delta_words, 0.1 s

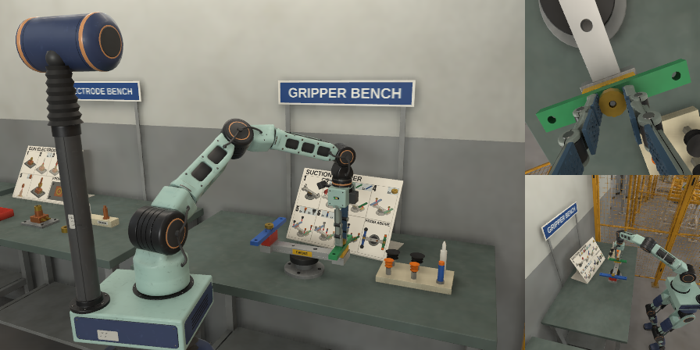R 241 591 1434, 0 100 3, 50 -3 86, 29. Base. Camera 1581, -1 25 97, 100 3 0

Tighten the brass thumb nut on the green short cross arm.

R down 2 near 1 cw 28 tipleft 1 close 9 B500500500
